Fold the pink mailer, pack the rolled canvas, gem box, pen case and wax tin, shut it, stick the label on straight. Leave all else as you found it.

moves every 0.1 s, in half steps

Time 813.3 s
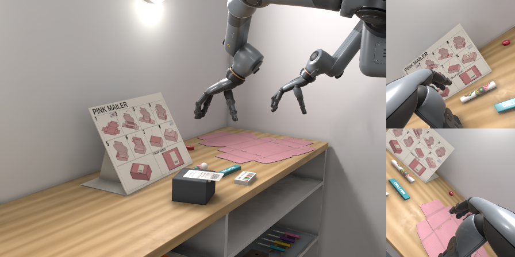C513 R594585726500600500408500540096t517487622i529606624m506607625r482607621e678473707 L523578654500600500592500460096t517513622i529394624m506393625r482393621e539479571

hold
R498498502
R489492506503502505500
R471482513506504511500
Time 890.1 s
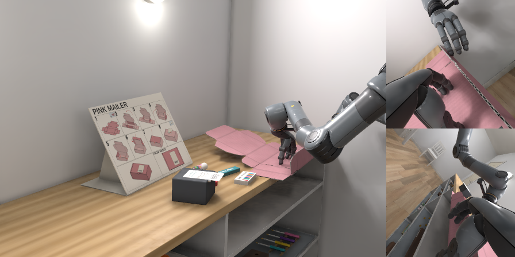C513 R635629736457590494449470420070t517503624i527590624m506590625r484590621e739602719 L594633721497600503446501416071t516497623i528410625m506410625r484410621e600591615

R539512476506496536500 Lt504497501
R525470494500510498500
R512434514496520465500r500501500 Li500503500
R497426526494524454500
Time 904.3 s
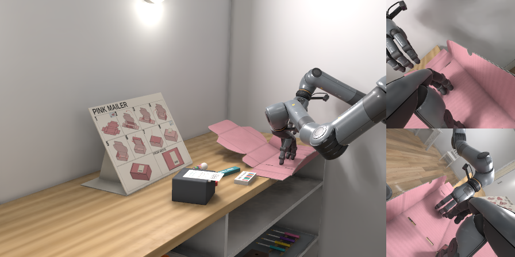C513 R608612759477597500460491409070t517504624i527590625m506590625r484590621e704589749 L595633722497600502446500416071t517497624i527410624m506409624r484410621e605588617

R473502515 L472520511 B485500500
R473502515 L472520511t501497500 B486500500
R475502516 L474520510 B487500500
R477502514 L477520506i500503500m500501500 B488500500
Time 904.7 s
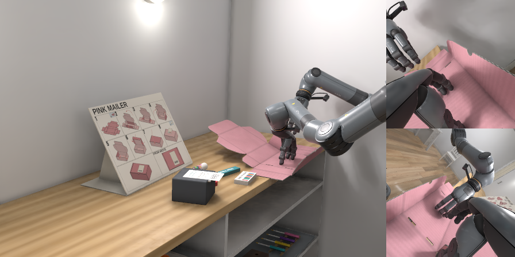C513 R608612759477597500460491409070t517504624i527590625m506590625r484590621e703586747 L595633722497600503446501416071t517497624i527411625m506409625r484410621e609586618

R480502511 L479520504 B490500500
R484502509 L485520503t501497500 B492500500
R489502506 L487520502 B495500500
R493502505 Lm500502500 B497500500
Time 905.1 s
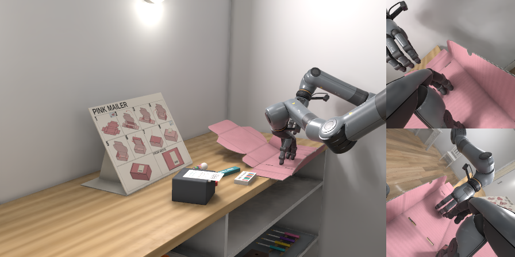C513 R609612759477597500460491409070t517504624i527590625m506590625r484590621e703585745 L595633722497600503446501416071t517497623i527411625m506409625r484410621e612584619

hold
hold
R493502503t500499500i500499500 L498502502500500500500
R473504513500502500500t500505500i499493500m500494500r500495500 Lm500502499
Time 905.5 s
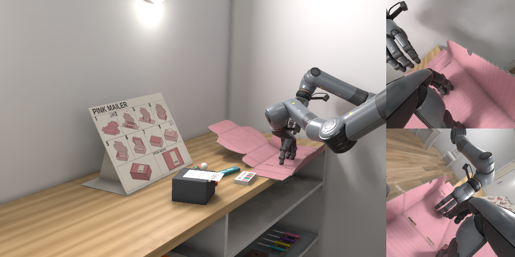C513 R608612759477597501460491409070t517503624i527589625m506590625r484590621e703584745 L595633722497600503446501416069t517496624i527411625m506410625r484410621e612584619

R453504522500504500500t500510500i499488500m500488500r501489500 Li500502500
R465502516t500510500i499487500m500488500r501489500 Lt500499500i500499500m500499500
R487502506t500510500i500495500m500495500r501490500 Lt500499500i500498500
R497508504t500503500i500496500m500495500 Lt499500500
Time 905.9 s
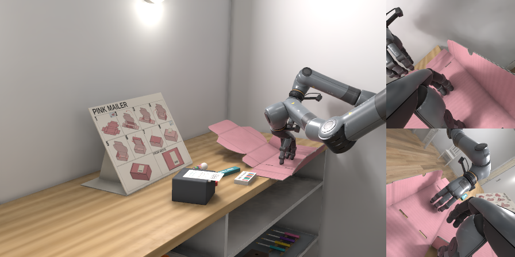C513 R601612762478597501458491410048t517513624i526577625m506578625r485579621e696581745 L595633722497600503446501416067t518495624i527412625m506410624r484410621e612584619

R495516503t500502500m500498500 Lt499501500i500498500
R489526504t500499500
R487532504 Lt499501500i500498500
R485534503t500506499i500497499m500497499 Lt499502500
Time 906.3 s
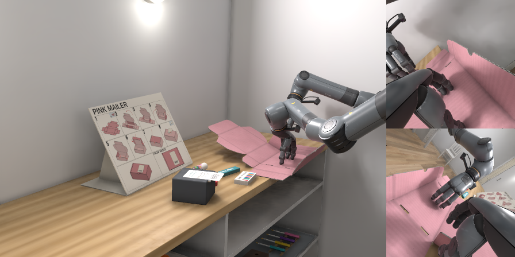C513 R600617763477597501458491410045t517515624i526575625m506576625r485576621e694581745 L595633722497600503446501416068t517495624i527411625m506410625r484410621e612584619

R487532506t500503500i500499500m500499500
R491520504t500504500i500499500m500499500
Rt500501500i500501500
Ri500501500
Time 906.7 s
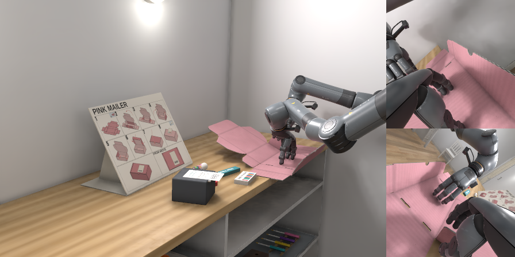C513 R598622764477597501458491410039t517519624i526574624m506575625r485576621e692580744 L595633722497600503446501416070t517496624i527410625m506410625r484410621e612584619

Li500500499
Rt500499500
hold
R500498498
Lt499501500i500500501
hold
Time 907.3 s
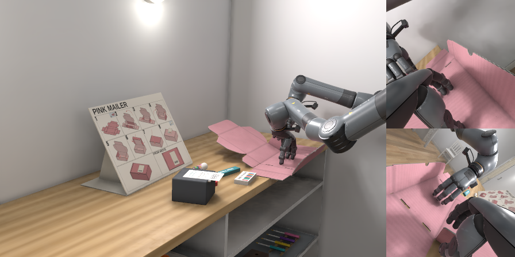C513 R598621764477597501458491410040t517518624i526575624m506575625r485576621e692581744 L595633722497600503446501416070t517496624i528410625m506410625r484410621e612584619

hold
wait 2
Rt500505500i500496500m500495500r501494500 L498508500
L498514498
Rt500505500i500496500m500495500r501494500 L498514498
